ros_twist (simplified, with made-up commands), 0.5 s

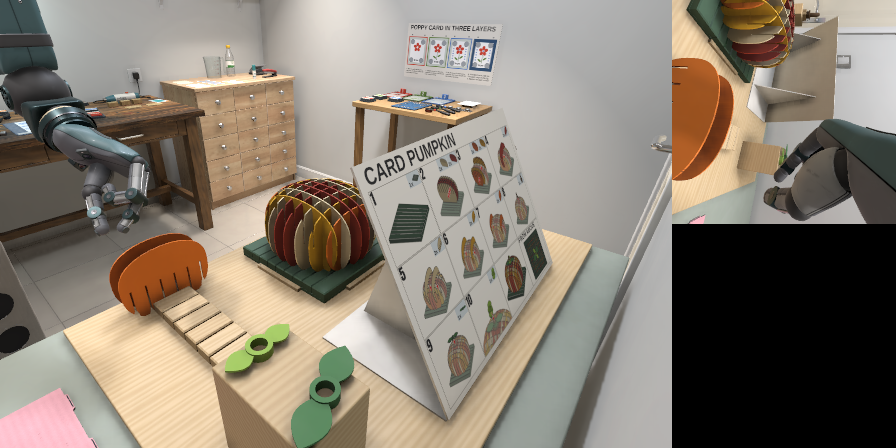R -73 -605 1019, -60 -47 -64, 53 -84 12, 2, tips 16 34 124, 16 60 126, 6 44 74. Base. Camera -311 -1045 1246, 78 41 -47, 47 -88 1

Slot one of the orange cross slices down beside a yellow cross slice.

twist: {linear: {x: 0.000, y: 0.000, z: 0.000}, angular: {x: 0.00, y: 0.00, z: 0.00}}
gripper: {position: 0.002}
thumb: {thumb_x: 0.000, thumb_y: 0.000, thumb_z: 0.000}
index: {index_x: 0.000, index_y: 0.000, index_z: 0.000}
middle: {middle_x: 0.000, middle_y: 0.000, middle_z: 0.000}
cmd_vel: {linear: {x: 0.318, y: -0.038}, angular: {z: -0.494}}
